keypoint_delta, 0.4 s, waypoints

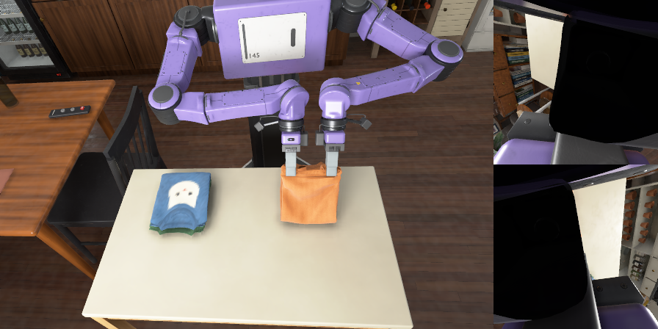R 59 738 592, -4 87 -49, -7 -49 -87, 4. L 172 738 584, -4 87 -49, 6 49 87, 6. Base. Camera 894, -7 76 64, 100 9 0

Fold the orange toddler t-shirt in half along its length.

R501541551497478462499478474 L501540550498486471498474469 B500500500
